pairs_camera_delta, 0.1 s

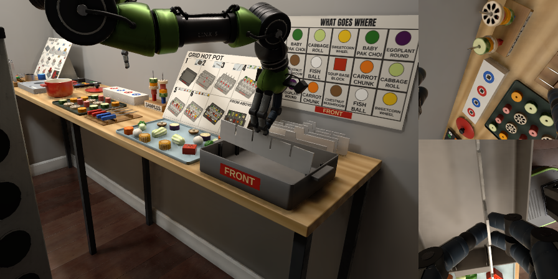R 131 -29 747, -14 94 32, -68 14 -72, 0, tips 0 -8 145, 12 7 146, -12 7 146. L -309 -362 1310, 15 61 78, -36 76 -53, 126, tips 0 75 145, 12 -74 147, -12 -74 147. Base. Camera 369, 1 -94 -35

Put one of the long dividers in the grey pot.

R: position x=+0 y=+8 z=+3 rotation rx=-1.3 ry=+0.3 rz=-0.9 thumb thumb_x=+0 thumb_y=+10 thumb_z=-4 index index_x=+0 index_y=-9 index_z=-4 middle middle_x=+0 middle_y=-9 middle_z=-4 | L: position x=+0 y=+0 z=+0 rotation rx=+0.0 ry=+0.0 rz=+0.0 | base forward=+0 left=+0 turn_left=+0.0
